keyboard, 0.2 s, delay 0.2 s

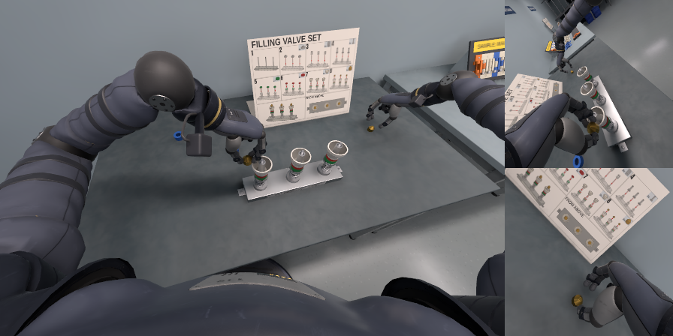R 480 456 523, 0 100 0, -46 0 89, 35, tips 15 22 125, 24 72 125, 6 71 125, -10 40 67, -21 39 60. L -12 325 246, 0 100 0, -94 0 -34, 15, tips 15 -31 124, 24 -61 125, 6 -60 125, -10 -43 56, -22 -42 50. Base. Camera 505, 0 83 55, 100 0 0

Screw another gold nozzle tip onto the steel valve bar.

L> d6 w3 q1 x14
